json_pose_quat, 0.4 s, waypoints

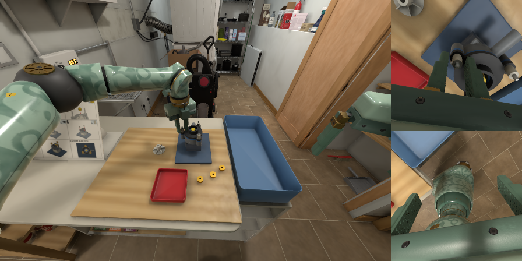R 382 -267 285, 0 0 -100, -32 -95 0, 110. L 588 140 138, 1 1 -100, 64 -77 0, 23. Camera 178 14 493, 75 12 -65, 16 -99 0
{"right": {"position": [0.382, -0.267, 0.285], "rotation": [0.002, -0.987, 0.163, 0.003], "gripper": 0.110}, "left": {"position": [0.588, 0.140, 0.138], "rotation": [0.003, -0.941, -0.339, -0.007], "gripper": 0.023}}

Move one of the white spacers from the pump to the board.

{"left": {"position": [0.588, 0.141, 0.136], "gripper": 0.009}}
